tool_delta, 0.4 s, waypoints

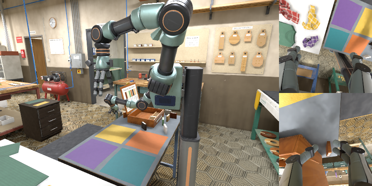R -211 575 1455, 29 82 50, -83 -5 56, 38, tips 0 -28 146, 12 27 147, -12 27 147. L -158 151 689, 0 100 0, 20 0 98, 126, tips 0 75 145, 12 -74 147, -12 -74 147. Base. Camera 1458, 0 24 97, 100 0 0

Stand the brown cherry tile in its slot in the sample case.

R441521566516474509501t500500500i500499500m500500500 L500500500 B500500500
